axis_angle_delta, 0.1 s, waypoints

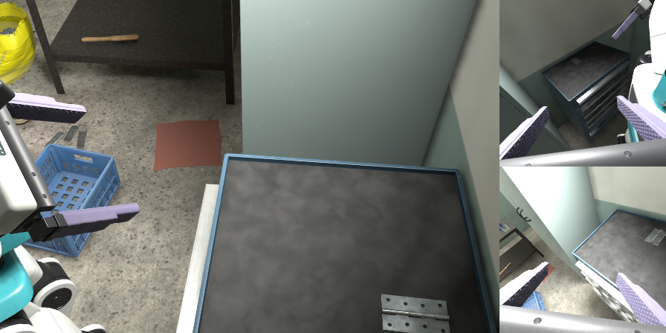R 175 -380 326, 72 21 -66, -9 -92 -39, 128. L 284 83 414, 18 -79 -59, -98 -18 -6, 128. Camera 40 -823 780, 43 53 -73, 77 -63 0

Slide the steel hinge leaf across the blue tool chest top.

right position: 0.0 0.0 0.4
left position: 0.0 0.0 0.4; rotation: -0.98 -0.05 0.19 0.1
